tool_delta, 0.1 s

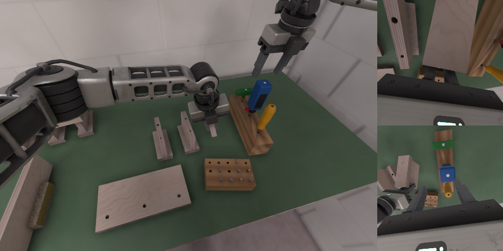R 230 258 425, -7 99 10, 97 4 26, 64. L 80 422 352, 22 97 11, 97 -23 11, 17. Base. Head 0 50. Camera 536, 0 77 64, 100 0 0

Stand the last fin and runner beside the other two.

R482474480506512486500 L497500485495484491483 B500500500 E501500
